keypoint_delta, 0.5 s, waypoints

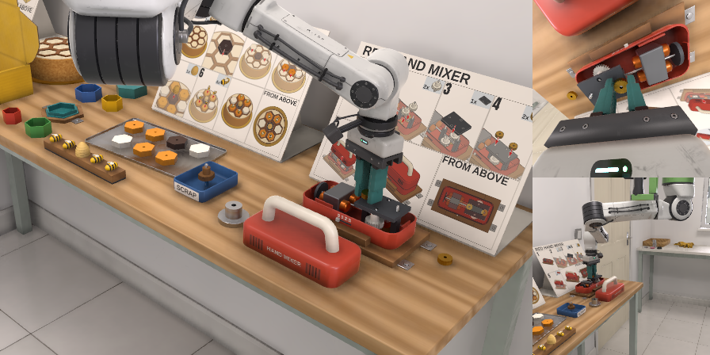R 206 637 1125, 0 100 0, -58 0 81, 23. Base. Camera 722, 2 48 88, 100 -3 0

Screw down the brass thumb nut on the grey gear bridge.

R500499499484501478519501524 B500500500
